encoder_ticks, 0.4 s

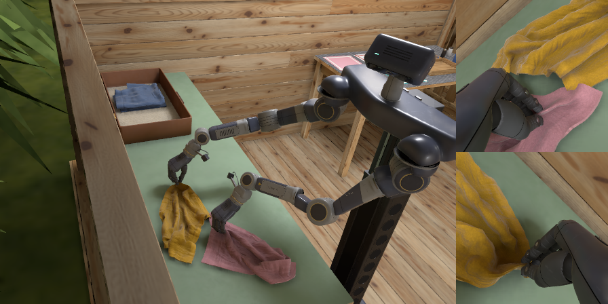R joints 55 56 -74 41 73 -40 -29, 610 -455 37, 0 -1 -100, 100 10 0, 0, tips 15 37 125, 22 51 126, 4 51 127, -13 47 122, -27 49 109. L joints -35 47 -41 37 -9 -67 80, 522 -160 19, 1 0 -100, -99 -15 -1, 2, tips 15 -34 125, 22 -51 126, 2 -50 125, -13 -48 122, -28 -49 109. Torso joints 664. Base. Camera 991 843 1165, -35 -74 -58, -93 37 9
2671,2690,1210,2516,2883,1590,1713,0,15,37,125,22,51,126,4,51,127,-13,47,122,-27,49,109,1647,2585,1585,2474,1950,1283,2954,2,15,-34,125,22,-51,126,2,-50,125,-13,-48,122,-28,-49,109,664,0,0,2048

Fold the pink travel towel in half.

2672,2690,1210,2517,2883,1590,1713,0,22,86,95,18,23,111,6,34,117,-13,48,122,-27,50,109,1666,2574,1586,2516,1952,1257,2934,0,22,-82,96,17,-23,110,5,-37,117,-13,-48,122,-28,-49,109,664,0,0,2048
